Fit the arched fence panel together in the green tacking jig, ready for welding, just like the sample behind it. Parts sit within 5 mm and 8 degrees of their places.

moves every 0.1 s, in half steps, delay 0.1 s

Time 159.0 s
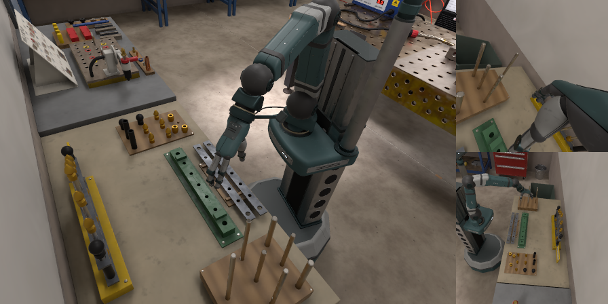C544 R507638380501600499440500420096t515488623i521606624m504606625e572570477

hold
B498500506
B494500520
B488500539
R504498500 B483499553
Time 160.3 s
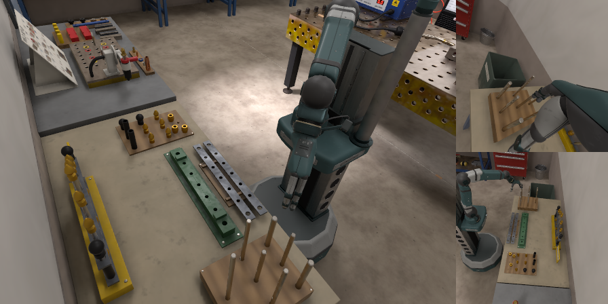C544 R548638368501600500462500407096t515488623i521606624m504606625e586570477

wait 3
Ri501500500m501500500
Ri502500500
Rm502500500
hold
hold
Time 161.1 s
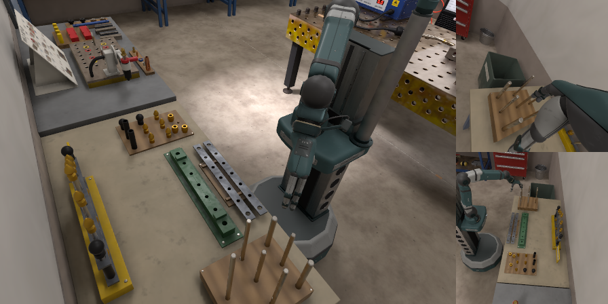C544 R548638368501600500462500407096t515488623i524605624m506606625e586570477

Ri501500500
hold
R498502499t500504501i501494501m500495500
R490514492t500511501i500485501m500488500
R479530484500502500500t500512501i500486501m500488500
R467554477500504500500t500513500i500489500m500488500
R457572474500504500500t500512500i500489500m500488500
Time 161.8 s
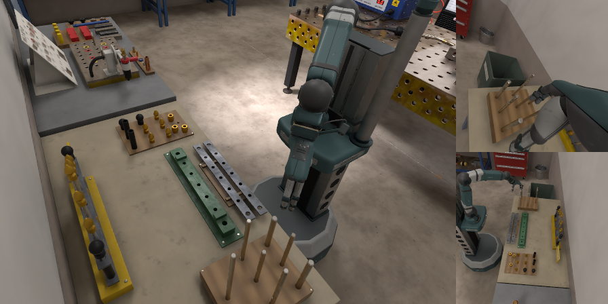C544 R545643365501600500461500408079t515499624i524591626m506595625e584571472

R462572477499504502500t500512500i500489500m500488500
R473558483499502502500t500513500i500489500m500488500
R486532492t500512500i500489500m500488500
Rt500510500i500495500m500493500
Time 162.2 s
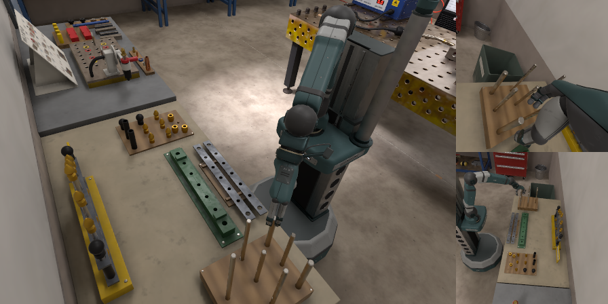C544 R538656361500600500459500409051t515513624i524578626m506581625e580573464

Rt500502500i500495500m500495500
Rt500502500i500498500m500497500
Ri500497500
Rt500502500i500499500
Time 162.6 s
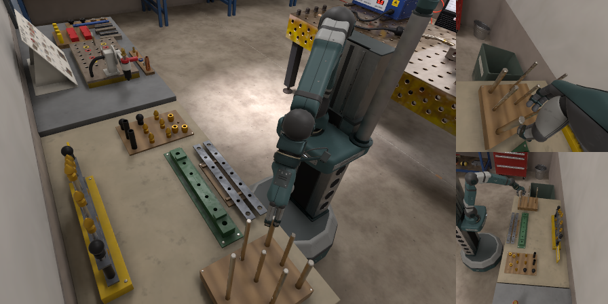C544 R538657361500600500459500409038t515519624i524572626m506573625e580573464

R500502500t500505499i500498499m500497499e499494497
Rt500501500i500501500m500499500e498488495
Re497484494
Re496480491
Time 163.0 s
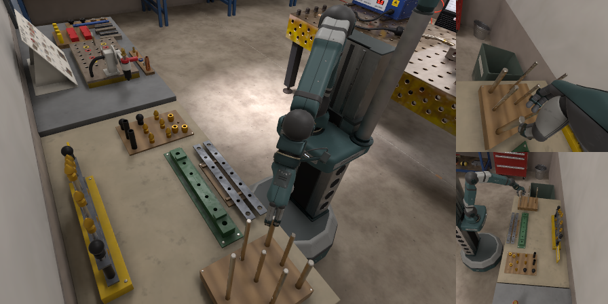C544 R538657361500600500459500409035t515522624i524572625m506572625e580571463

Re496476491
Re495472488
Re494470485
Re493468484
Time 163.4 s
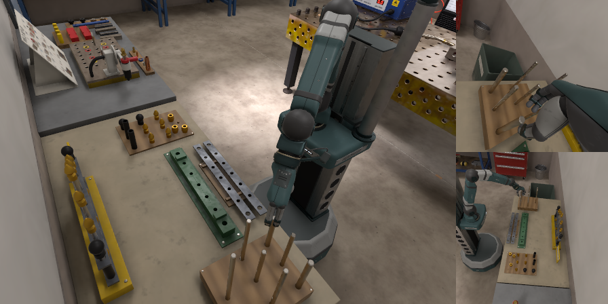C544 R538657361500600500459500409036t515521624i524572626m506572625e579566461

Re494466483
Re492466482
Re492466482
Re492468482
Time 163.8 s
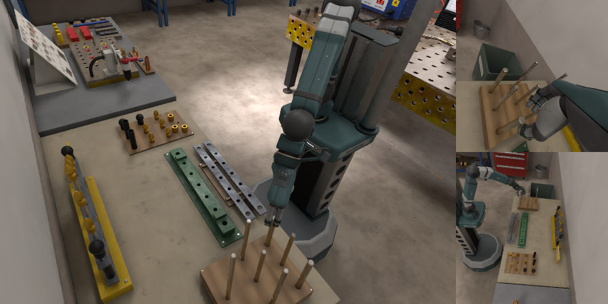C544 R538657361500600500459500409036t515521624i524572626m506572625e577558457

Re490468481
Re491468479
Re491468479
Re491470479
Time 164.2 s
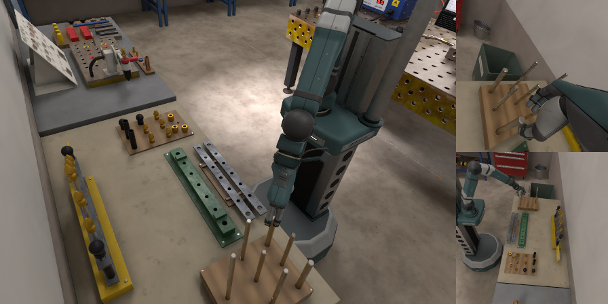C544 R538657361500600500459500409036t515521624i524572626m506572625e575552453

Re491470479
Re489470478
Re491474479
Re493478484
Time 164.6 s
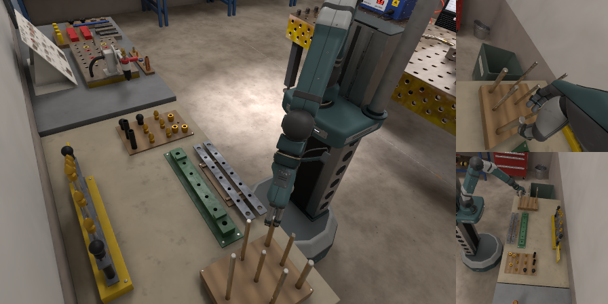C544 R538657361500600500459500409036t515521624i524572626m506572625e573545448

R499500502e495484488
Re496488491
R500498500
R500498500
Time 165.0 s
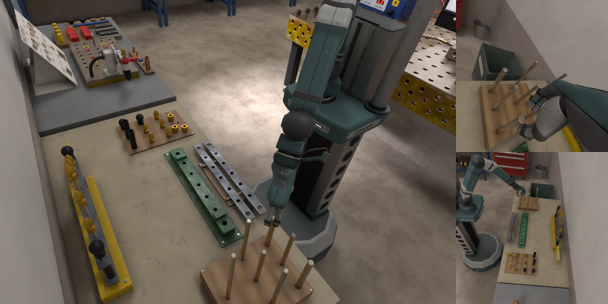C544 R538657361500600500459500409036t515521624i524572626m506572625e572543446

hold
hold
hold
R500518500t500505500i500494500m500495500
R502542501
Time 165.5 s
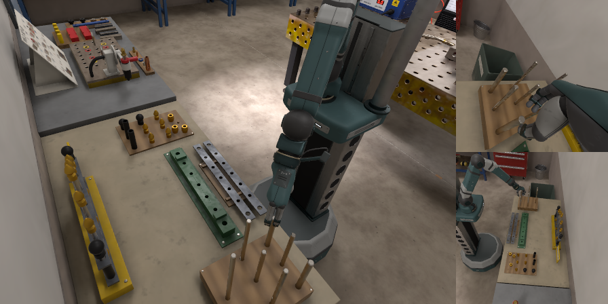C544 R538658361500600500459500409034t515522624i524571626m506571625e572543446

R500570500t500505500i500494500m500495500
R500584500t500505500i500494500m500495500
R500576500t500504500i500494500m500495500
R502556501t500504500i500494500m500495500
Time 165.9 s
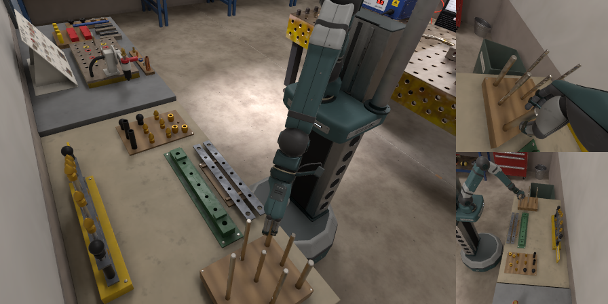C544 R538674361500600500459500409020t515528624i524563626m506564625e568551437

R499528502t500504500i500494500m500495500
R499508502t500504500i500494500m500495500
Rt500505500i500494500m500495500
Rt500503500i500493500m500495500
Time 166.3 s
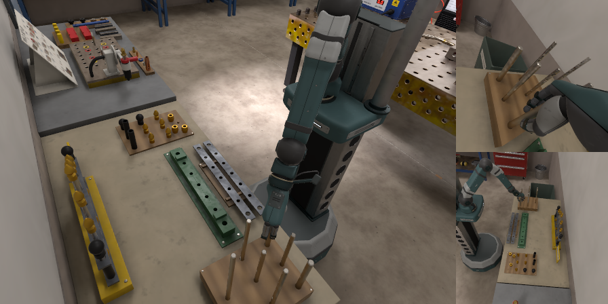C544 R538678361500600500459500409011t515532625i524557626m506558626e567553435

Rt500500499i500499499m500495500
Rt500503499i499496498m500499499
Rt501508498i499496498m500499499
Rt501512497i499495498m500498498
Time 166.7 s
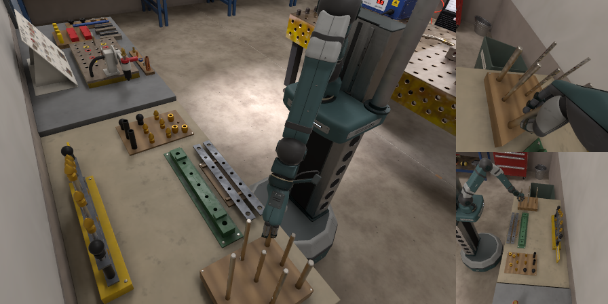C544 R538678361500600500459500409009t515531625i524555626m506556625e567553435

Rt501510498i499495499m500498499
R500496500
R500484500m500497498
R500470500i498494498
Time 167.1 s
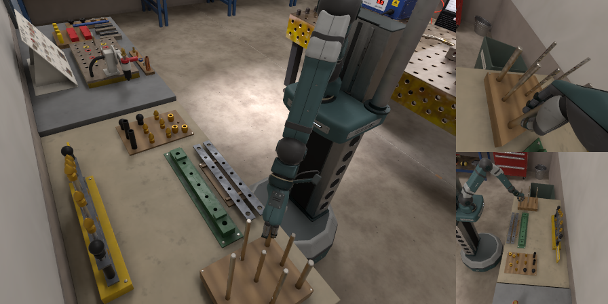C544 R538676361500600500459500409008t515533625i525555626m506557625e567552435

R500460500m500496498
R500458500t501510497i498493497
R500474500
hold
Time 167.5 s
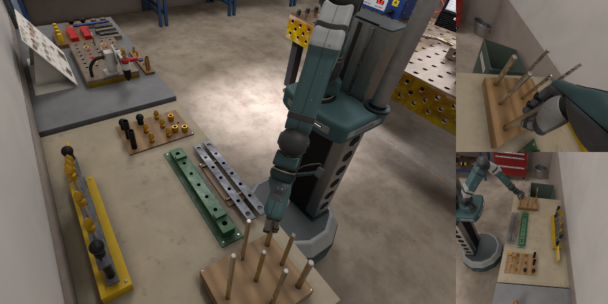C544 R538670361500600500459500409007t515533625i525555626m506556625e569548439

hold
R500486500
R499470502497500501500
R498448504495500502500
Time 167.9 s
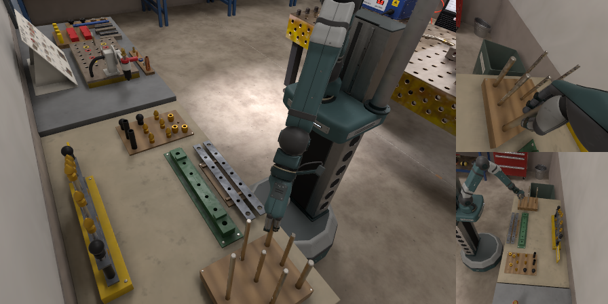C544 R538666361499600499459498409007t515533625i525555626m506556625e570547441

R496430507494502503500
R491416513
R482414524499506502500
R468428542500510500500
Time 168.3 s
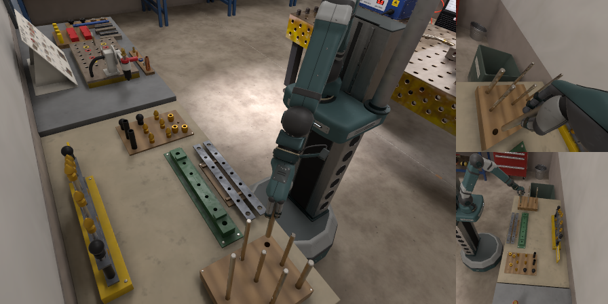C544 R536651364498600496457495410007t515533625i525555626m506556625e574540452

R453448556500516500500
R441470570501518498500
R433484580500522500500
R430496585500522500500
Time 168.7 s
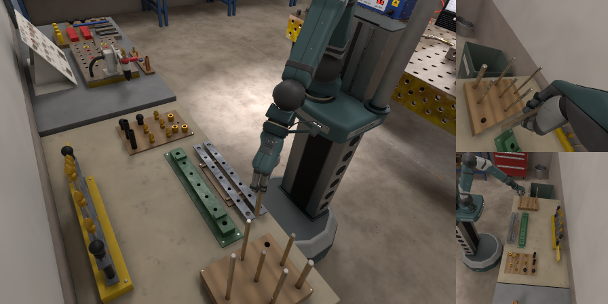C544 R525643377498600496446495416007t515533625i525555626m506556625e575536463

R428504586502524501500
R428510586502524501500
R427514587502524501500
R427514587502526501500t502510497
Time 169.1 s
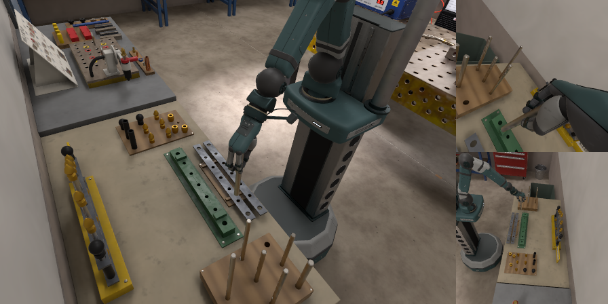C544 R509646397497600497430496428007t515533625i525555626m506556625e573535468

R427516587500526500500
R427518587502526501500
R427518587502526501500
R428520588502526501500
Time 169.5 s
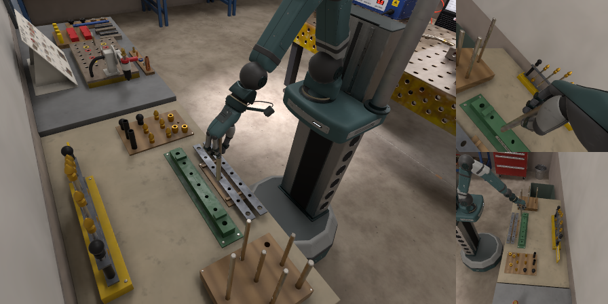C544 R496649412497600497419496441007t515533625i525555626m506556625e569535471

R428522588502526501500
R427520590502526501500
R427520590502526501500
R428520588501524503500
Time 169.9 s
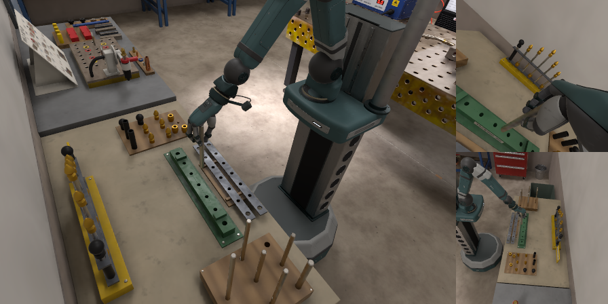C544 R480654432497600498409496459007t515533625i525555626m506556625e562537473

R428522588501524503500
R431524588502522501500
R432526586502522501500
R440526576502518501500
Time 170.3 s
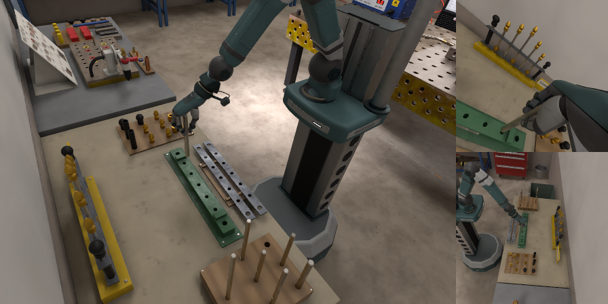C544 R468659447496600499404496472007t515533624i525555626m506556625e552541475

R451524564500516500500
R466518545500512500500
R479514530501506503500
R489510517
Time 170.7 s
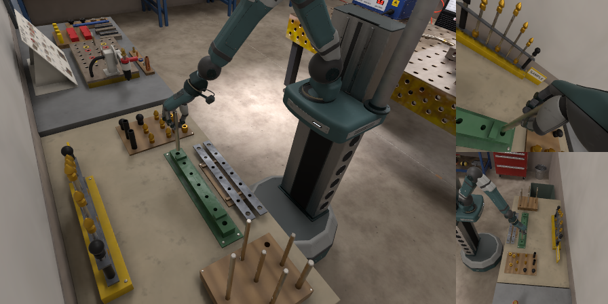C544 R460663456496600499402496481007t515533624i525555626m506556625e546544477

R496510507
R499510502
R500510500
R500510500
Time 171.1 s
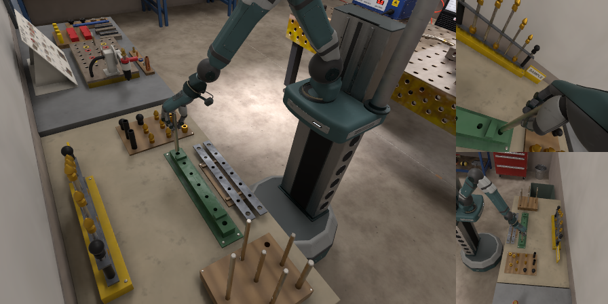C544 R460665457496600499402495481007t515533624i525555626m506556625e544545477

R502508501
R502506501
Rt503511497i498494498
R500498500
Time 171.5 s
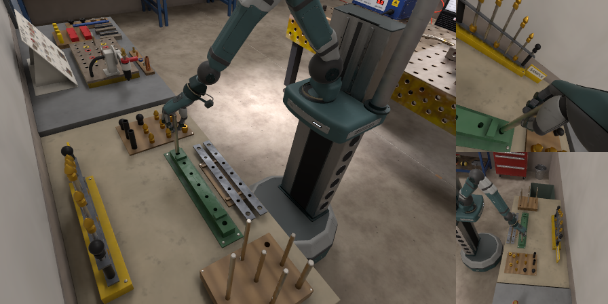C544 R460667457496600499402495481007t515533625i525555626m506556625e543546477

hold
hold
hold
R500500500
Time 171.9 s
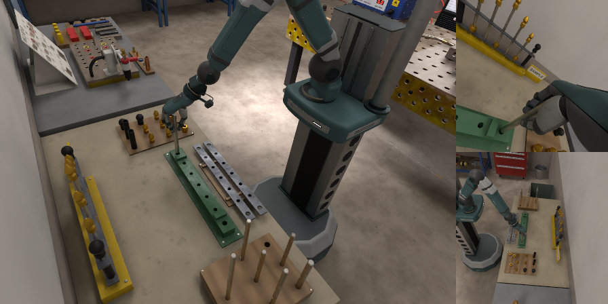C544 R460667457495600499402495481007t516534625i525556626m506556625e543546477

R503504499
R504506497
R504506497
R503506499
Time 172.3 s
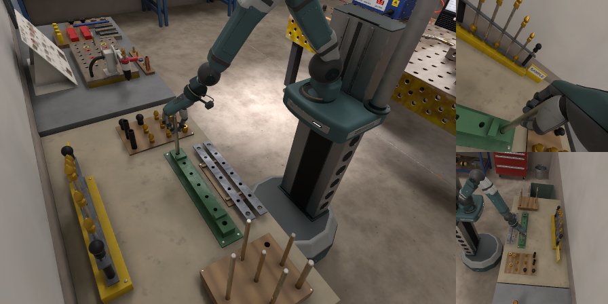C544 R460668457495600499402495481007t516534625i525556626m506556625e542546477

R502508501
R500508500
R500508500
Rt501510497
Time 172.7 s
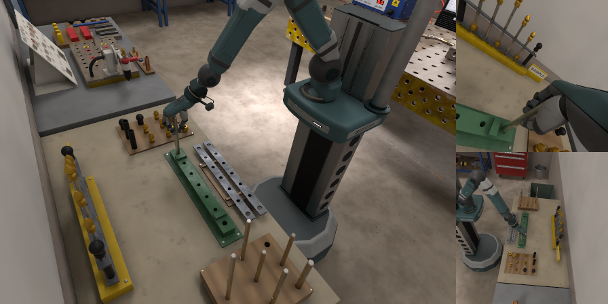C544 R460669457495600499402495481007t516534624i525556626m506556625e541547477

R502508501
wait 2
R502504501
R500498500
R500494500
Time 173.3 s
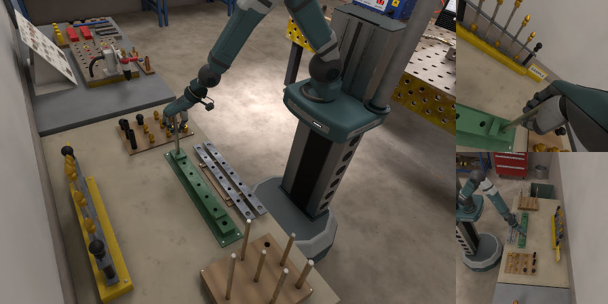C544 R460669457495600499402495481007t516534624i525556626m506556625e541547477

R501490498
R502488501
R500490500
R500494500
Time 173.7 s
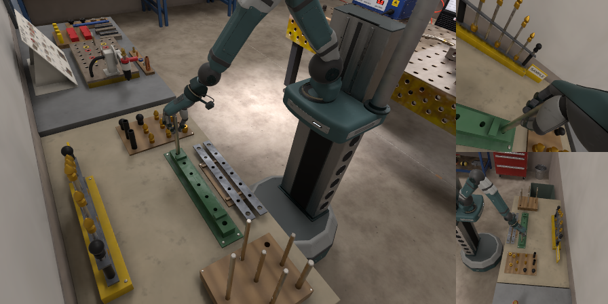C544 R461668457496600499402495481007t516534624i525556626m506556625e542546477

hold
R500496500
hold
hold
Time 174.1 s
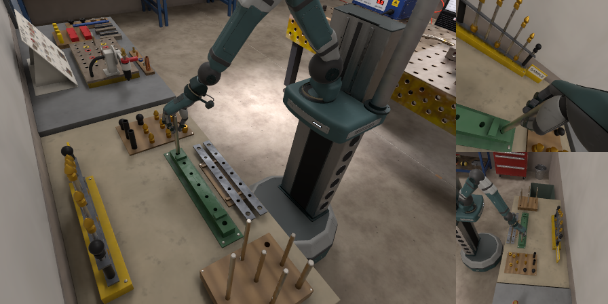C544 R460667457496600499402495481007t516534624i525556626m506556625e543546477

hold
hold
R499500502
R496502503
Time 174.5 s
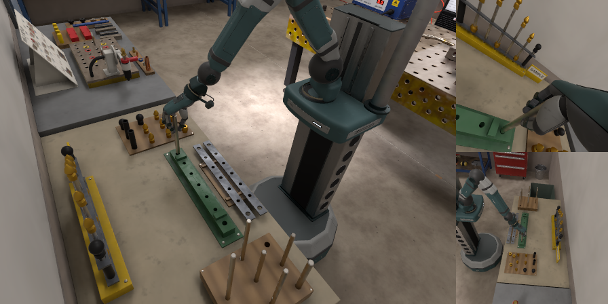C544 R460668457495600499402495481007t516534624i525556626m506556625e542546477

R496502503
R496502503
R496500503500502500500
R497504501
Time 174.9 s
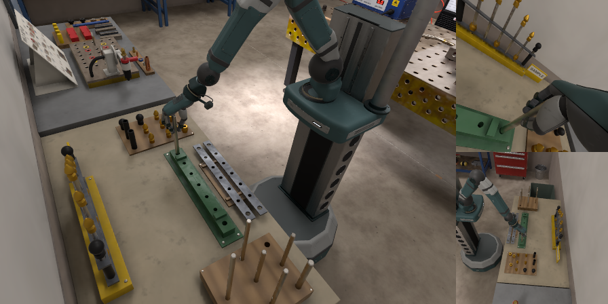C544 R459668457496600499402496481007t516534624i525556626m506556625e541547477

R500508500
R500510500500500500500t500510497
R500508500
R500504500
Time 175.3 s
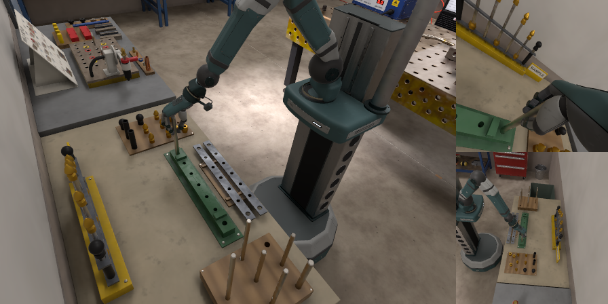C544 R459671457496600499402496481007t515534624i525556626m506557625e540548477

hold
hold
R504504500501498503500
R507510499502498505500
